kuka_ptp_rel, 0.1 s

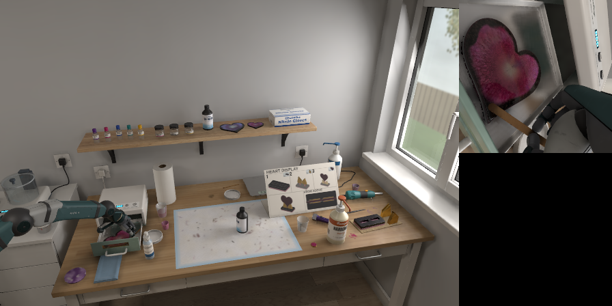R joints -38 69 50 27 -62, 676 449 62, 49 -29 -82, 7 95 -30, 0, tips 18 37 106, 19 57 107, 6 45 64. Torso joints 611. Base. Camera 790 -879 1121, 24 86 -45, 96 -28 -2

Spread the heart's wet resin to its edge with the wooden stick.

GRIP(0.5)
